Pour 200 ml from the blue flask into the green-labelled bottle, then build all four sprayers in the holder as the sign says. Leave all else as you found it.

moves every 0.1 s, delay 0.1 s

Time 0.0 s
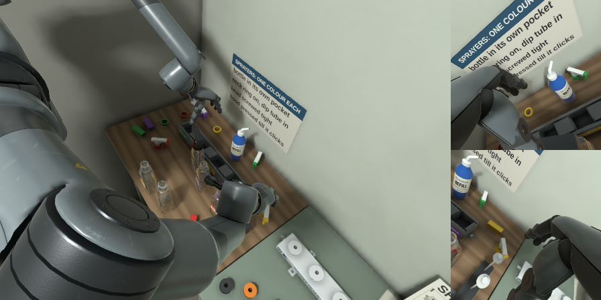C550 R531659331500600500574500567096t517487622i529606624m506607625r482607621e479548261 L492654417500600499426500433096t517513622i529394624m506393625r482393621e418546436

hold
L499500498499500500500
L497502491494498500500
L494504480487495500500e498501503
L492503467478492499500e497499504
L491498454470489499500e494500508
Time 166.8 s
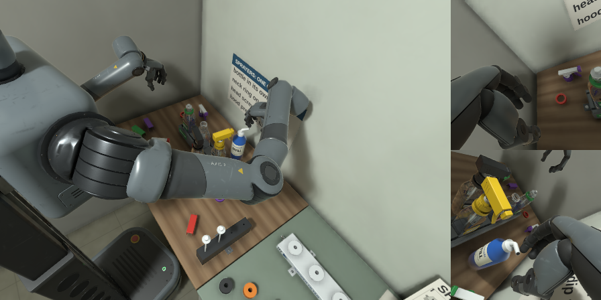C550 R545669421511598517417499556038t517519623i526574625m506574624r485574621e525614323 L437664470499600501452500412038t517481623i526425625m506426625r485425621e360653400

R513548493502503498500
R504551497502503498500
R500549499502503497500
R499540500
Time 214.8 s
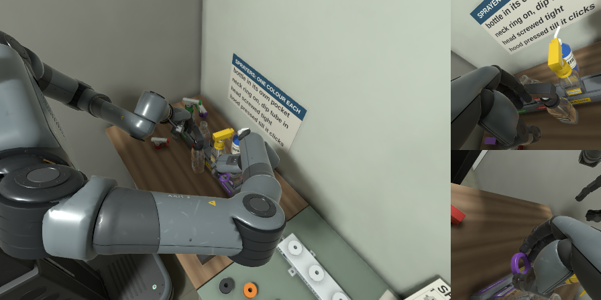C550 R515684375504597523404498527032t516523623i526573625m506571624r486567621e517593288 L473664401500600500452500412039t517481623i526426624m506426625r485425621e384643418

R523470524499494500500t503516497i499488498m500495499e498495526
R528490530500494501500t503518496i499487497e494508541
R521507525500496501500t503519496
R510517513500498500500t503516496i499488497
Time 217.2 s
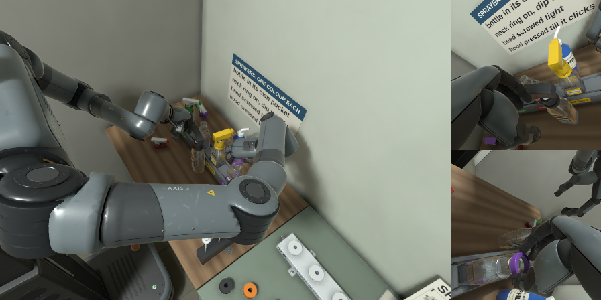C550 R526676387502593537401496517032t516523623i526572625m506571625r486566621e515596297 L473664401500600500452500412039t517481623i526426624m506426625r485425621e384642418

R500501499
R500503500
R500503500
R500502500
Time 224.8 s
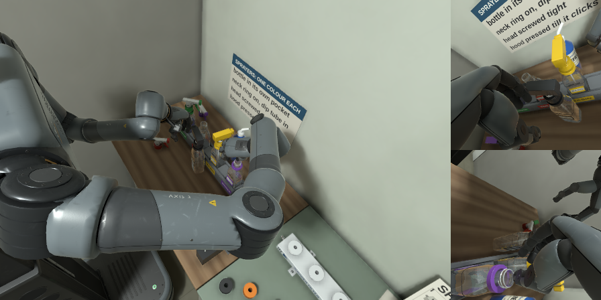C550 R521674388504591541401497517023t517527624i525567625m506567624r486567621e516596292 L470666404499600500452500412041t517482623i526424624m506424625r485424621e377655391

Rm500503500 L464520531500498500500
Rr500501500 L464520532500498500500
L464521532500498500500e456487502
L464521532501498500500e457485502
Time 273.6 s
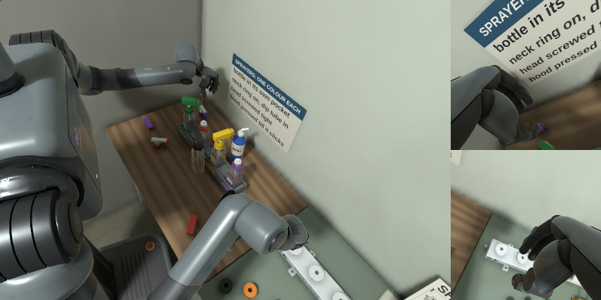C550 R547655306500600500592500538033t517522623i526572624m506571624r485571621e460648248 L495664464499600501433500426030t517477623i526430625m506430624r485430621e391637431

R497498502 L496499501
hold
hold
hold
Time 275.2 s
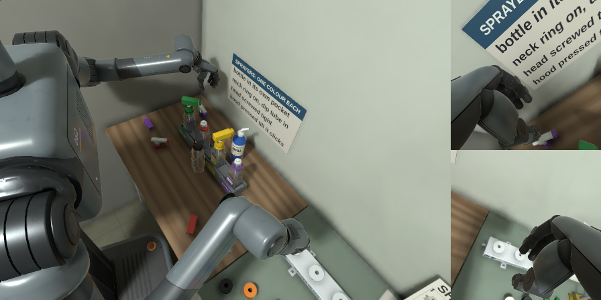C550 R546654305500600500593500537033t517522623i526572624m506571624r485571621e460648248 L491667479499600501417499444038t517480623i526426625m506426624r485426621e387631436

L488533534500516500500
L491538527500517500500
L493542521501517500500
L495544513501516500500
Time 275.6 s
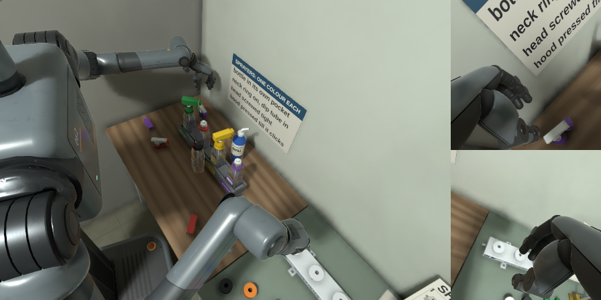C550 R546654305500600500593500537033t517522623i526572624m506571624r485571621e460648248 L486681494499600500406499466038t517480623i526426625m506426624r485426621e388628439

L497543507501515500500
L499535502501510500500
L500525500
L500512500500501500500
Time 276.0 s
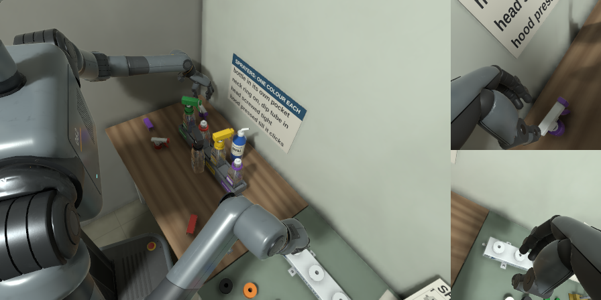C550 R546654305500600500593500537033t517522623i526572624m506571624r485571621e460648248 L484699498499600501401499486038t517480623i526426625m506426624r485426621e396629439

L500504499
hold
hold
hold
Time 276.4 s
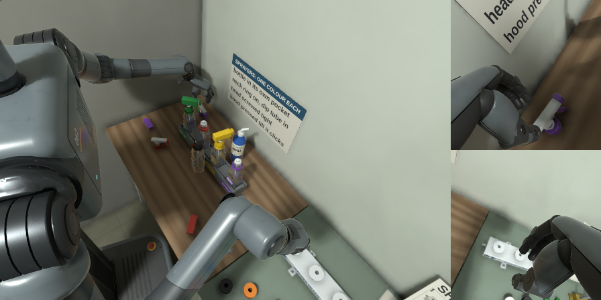C550 R546654305500600500593500537033t517522623i526572624m506571624r485571621e460648248 L484702498499600500401499486038t517480623i526426625m506426624r485426621e398630439

hold
L499499501
hold
hold
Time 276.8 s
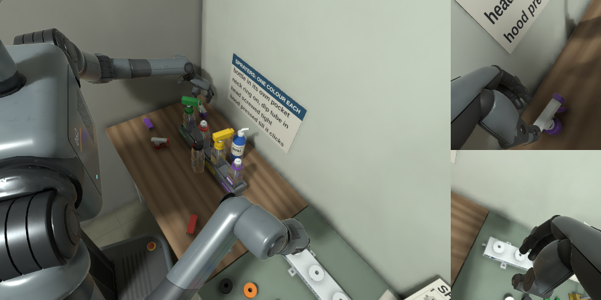C550 R546654305500600500593500537033t517522623i526572624m506571624r485571621e460648248 L484702498499600501401499486038t517480623i526426625m506426624r485426621e398630439

L500500500
hold
hold
L500506500
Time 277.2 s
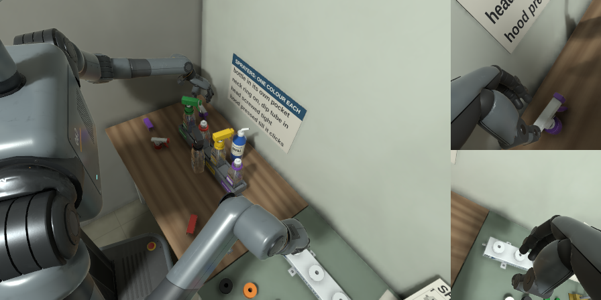C550 R546654305500600500593500537033t517522623i526572624m506571624r485571621e460648248 L484702498499600501401499486038t517480623i526426625m506426624r485426621e398630439

L500513500
L500519500
L500521500t500497500i500502500m500503500r500503500
L499520500t500495500m500501500
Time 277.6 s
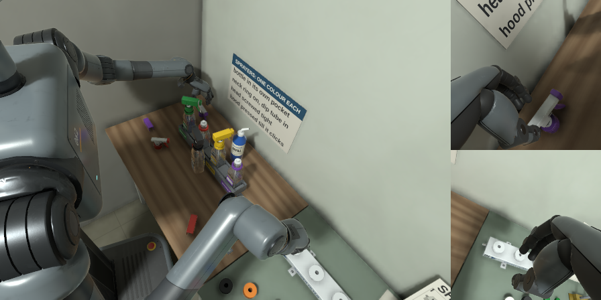C550 R546654305500600500593500537033t517522623i526572624m506571624r485571621e460648248 L484707498499600500401499486038t517480623i526426625m506426624r485426621e400631438

L500515500t501489498i500505499m500503499
L500507500t500498500i500501500m500501500
L500502500t500493499i500505500m500503500
Lt499505501i500499501m500500501
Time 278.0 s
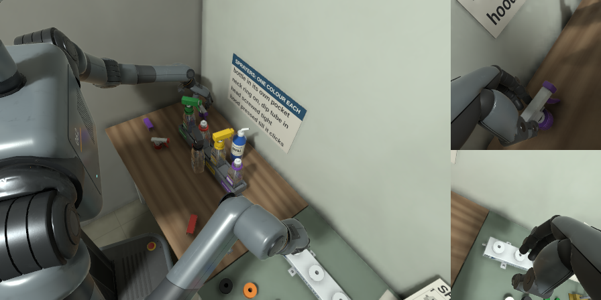C550 R546654305500600500593500537033t517522623i526572624m506571624r485571621e460648248 L484713498499600500401499486027t517473623i526430624m506428624r485429621e404633437

Lt500501500i500501500m500502500r500503500
Lt500498501i500505500m500505500r500505500
Lt500497501r500505500
Lt500497500m500505500r500506500
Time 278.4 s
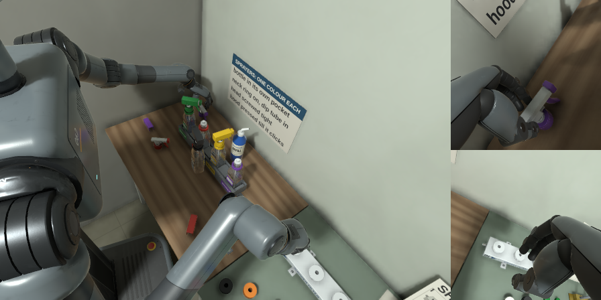C550 R546654305500600500593500537033t517522623i526572624m506571624r485571621e460648248 L484713498499600500401499486026t517474623i525432625m506431624r485431621e404633437

Lt500495500i500505500m500505500r500506500
Lt500499500i500500499m500505500r501506500
Li500499500m500505500r501506500
Li500499500m500505500r501506500
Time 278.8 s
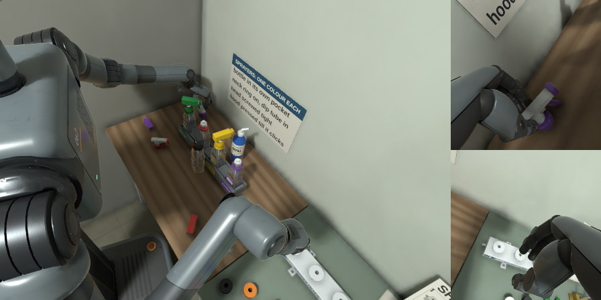C550 R546654305500600500593500537033t517522623i526572624m506571624r485571621e460648248 L484713498499600500401499486018t516471624i525436625m506438625r486439621e404633437

Lt500501500m500505500r501506500
Lt500495499i500502500m500501500r500501500
Lt501486496i499507498m500502498
Lt502478493i499511497m500504498
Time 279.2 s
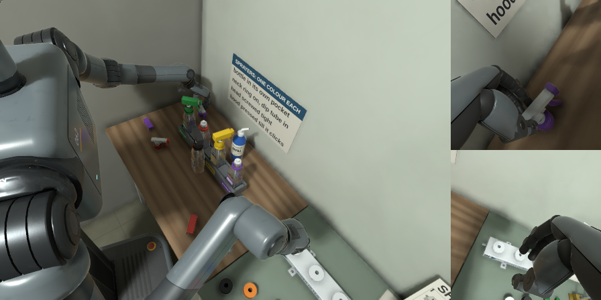C550 R546654305500600500593500537033t517522623i526572624m506571624r485571621e460648248 L484713498499600500401499486017t517472624i525435625m506442625r487445621e404633437

Lt502478492i499511496m500506497
Lt503479493i499512496m500508496
Lm500509496
hold
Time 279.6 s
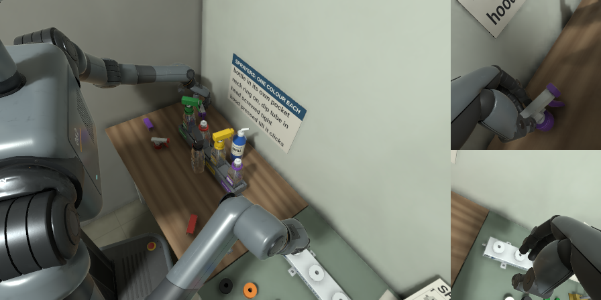C550 R546654305500600500593500537033t517522623i526572624m506571624r485571621e460648248 L484713498499600501401499486012t516467623i525437624m506440625r487443621e404633437

hold
L500487500500501500500
L500473500500502500500
L500459499500506500500
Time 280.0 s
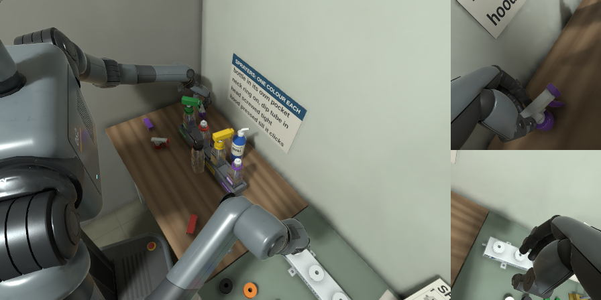C550 R546654305500600500593500537033t517522623i526572624m506571624r485571621e460648248 L484711498499600500401500487012t516467623i525437624m506440625r487443621e403632437

L501450496500510500500
L502445494500513500500
L504443491499514500500
L505446486499513500500
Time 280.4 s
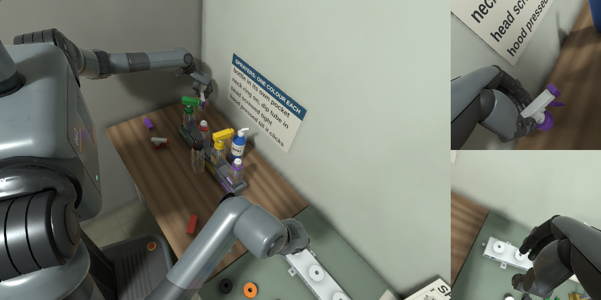C550 R546654305500600500593500537033t517522623i526572624m506571624r485571621e460648248 L485691497500600502400500500012t516467623i525437624m506440625r487443621e396626441

L507447482499513500500
L509449476499513500500
L511453471499513500500
L514457466499514500500
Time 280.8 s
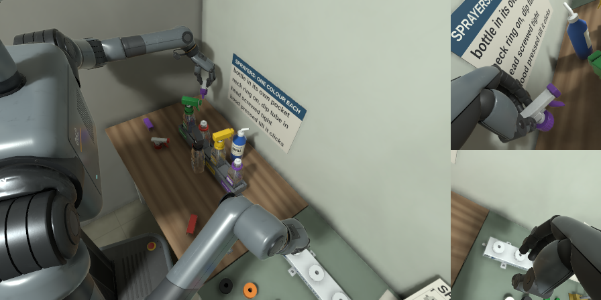C550 R546654305500600500593500537033t517522623i526572624m506571624r485571621e460648248 L487669489500600501402499519012t516467623i525437624m506440625r487443621e392619445

L516463462499514500500e503488506
L518469456499513500500t505480493m500510495
L518476453499513500500
L519481450500513500500
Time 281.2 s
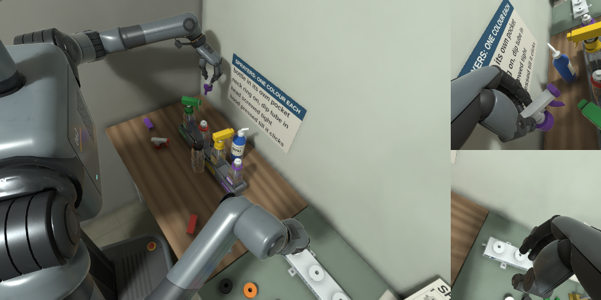C550 R546654305500600500593500537033t517522623i526572624m506571624r485571621e460648248 L494653473500600501408499539012t516467623i525437624m506440625r487443621e393615448

L520486449500513500500
L521492448499513500500
L521496448499513500500
L521498448499513500500
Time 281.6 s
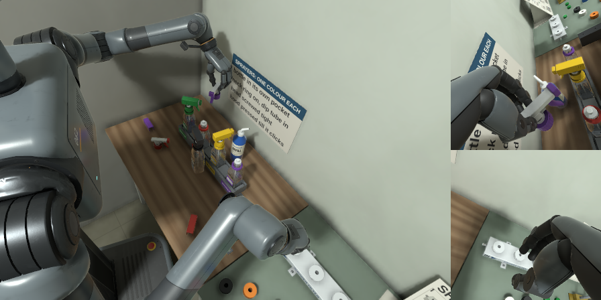C550 R546654305500600500593500537033t517522623i526572624m506571624r485571621e460648248 L502646451499600501417499556012t517467623i525437624m506440624r487443621e399615448

L520500448500513500500
L520501448500513499500
L520503447499513499500
L520505448499513500500
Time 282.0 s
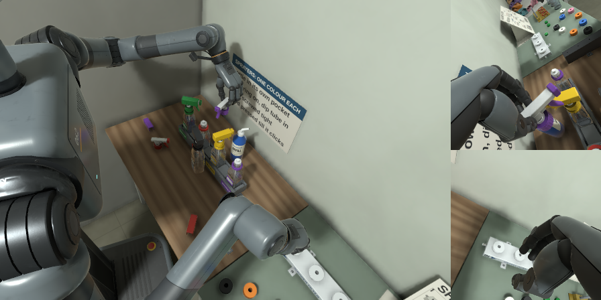C550 R546654305500600500593500537033t517522623i526572624m506571624r485571621e460648248 L511646428500600501430499571012t517467623i525437624m506440624r487443621e410618446

L520507448500513500500
L520509448500513500500
L520513450500513500500
L518522454500513499500
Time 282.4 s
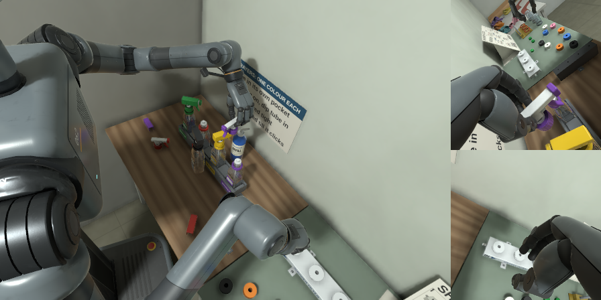C550 R546654305500600500593500537033t517522623i526572624m506571624r485571621e460648248 L520649406499600501445499583012t517467623i525437624m506440624r487443621e424622441

L514530463500512499500
L508531477499508500500
L503526492499504499500
L499516500
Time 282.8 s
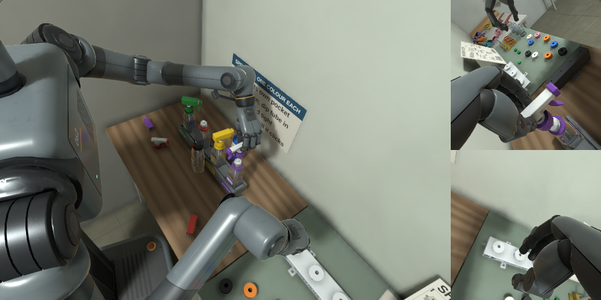C550 R546654305500600500593500537033t517522623i526572624m506571624r485571621e460648248 L526661390499600501460499591012t517467623i525437624m506440624r487443621e435625434

hold
hold
L501500499
L501500499
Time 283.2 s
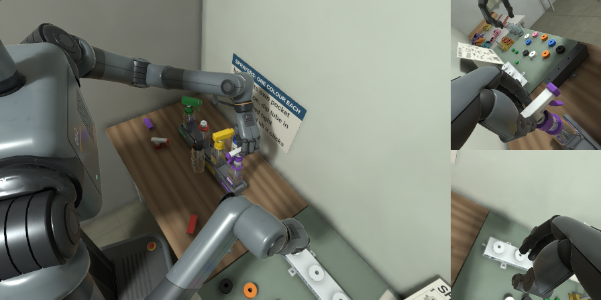C550 R546654305500600500593500537033t517522623i526572624m506571624r485571621e460648248 L526665390500600500461500592012t517467623i525437624m506440624r487443621e434627433

hold
hold
L499500501499500500500
L499502500497500501500
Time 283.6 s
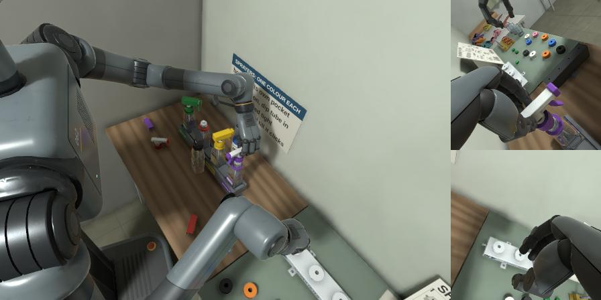C550 R546654305500600500593500537033t517522623i526572624m506571624r485571621e460648248 L526665389500600500461500592012t517467623i525437624m506440624r487443621e434627433

L500504500497500501500
L500505500
L500505500
L500505500
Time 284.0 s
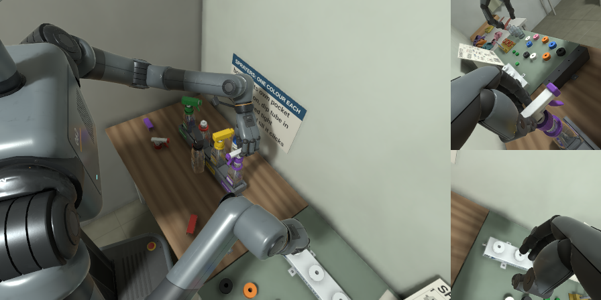C550 R546654305500600500593500537033t517522623i526572624m506571624r485571621e460648248 L526666389499600497461503592012t517467623i525437624m506440624r487443621e434627432

L499505500
L499504500
L500503500t503480493m500509496
L500503500
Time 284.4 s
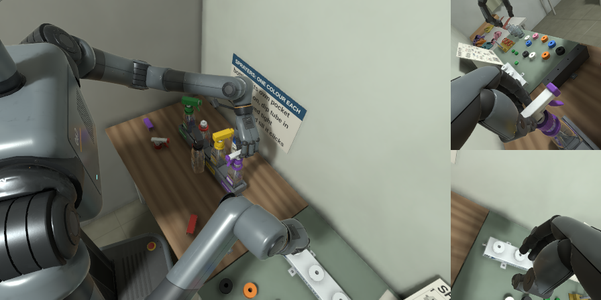C550 R546654305500600500593500537033t517522623i526572624m506571624r485571621e460648248 L526668389500600497461503592012t517467623i525437624m506440624r487443621e433628432

L500503500
L500503500
L500502500
L500502500
